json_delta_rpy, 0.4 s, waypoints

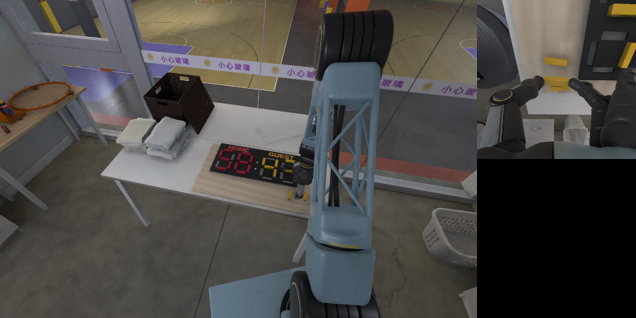R 559 -207 70, 0 0 -100, 89 -45 0, 46, tips 0 -36 176, 30 117 163, 0 33 178, -30 111 167. Camera 18 188 928, 67 -13 -73, -19 -98 0

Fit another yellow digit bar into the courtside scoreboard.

{"arm": {"position": {"x": 16.4, "y": 1.1, "z": 4.6}, "rotation": {"roll": 0.1, "pitch": 0.0, "yaw": -15.8}, "grip": 0.20, "thumb": {"thumb_x": 0.0, "thumb_y": 3.1, "thumb_z": -0.4}, "index": {"index_x": 0.0, "index_y": 0.6, "index_z": -0.3}, "middle": {"middle_x": 0.0, "middle_y": -4.3, "middle_z": -1.0}, "ring": {"ring_x": 0.0, "ring_y": 0.1, "ring_z": -0.1}}}
